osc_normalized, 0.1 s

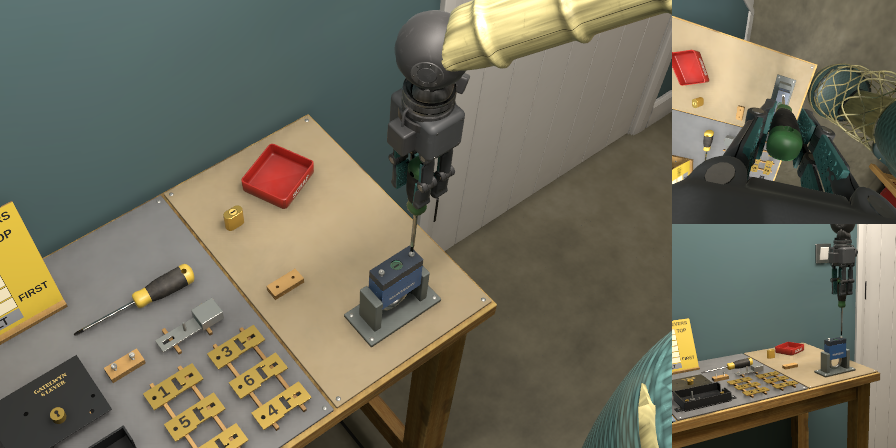R 530 186 301, 0 0 -100, -95 -32 0, 31. Camera -180 530 1262, 57 -18 -80, -31 -95 0

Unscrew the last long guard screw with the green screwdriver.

[0.000, 0.000, 0.000, 0.000, 0.000, 0.000, 0.70]
